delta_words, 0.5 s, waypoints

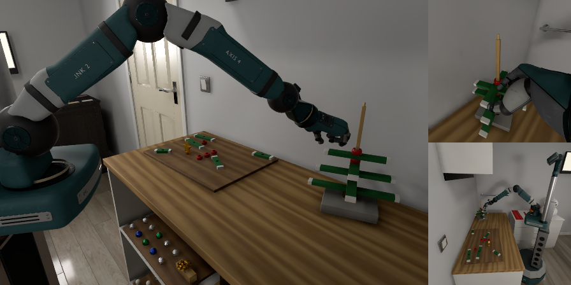R 330 289 744, 29 78 56, 89 0 -46, 24, tips 15 19 124, 15 74 125, 7 43 74. Base. Camera 1322, -1 35 94, 100 4 0

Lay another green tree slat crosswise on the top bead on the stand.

R left 130 down 39 away 153 tipnear 3 ccw 17 tipleft 1 open 1t500500500i500500500m500501499
